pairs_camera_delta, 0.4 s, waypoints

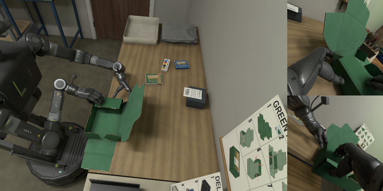R -277 36 1155, 49 68 54, 85 -26 -45, 57, tips 15 10 124, 21 83 125, 4 80 125, -13 83 122, -27 86 110. L -141 31 1200, -38 91 -16, -92 -36 15, 89, tips 15 5 125, 21 -99 126, 4 -99 126, -13 -99 121, -27 -97 106. Base. Camera 1822, 4 -62 -78

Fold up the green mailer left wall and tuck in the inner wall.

R: position x=+13 y=-1 z=-1 rotation rx=+1.4 ry=-2.6 rz=-0.4 grip=+1 thumb thumb_x=+0 thumb_y=+2 thumb_z=+0 index index_x=+0 index_y=+0 index_z=+0 middle middle_x=+0 middle_y=+2 middle_z=+0 ring ring_x=+0 ring_y=-1 ring_z=+0 little little_x=+0 little_y=+0 little_z=+0 | L: position x=-26 y=+1 z=-2 rotation rx=-0.1 ry=+1.0 rz=+1.3 grip=-1 thumb thumb_x=+0 thumb_y=+0 thumb_z=+0 index index_x=+0 index_y=+1 index_z=+0 middle middle_x=+0 middle_y=+0 middle_z=+0 ring ring_x=+0 ring_y=+0 ring_z=+0 little little_x=+0 little_y=-2 little_z=+0 | base forward=+0 left=+0 turn_left=+0.0
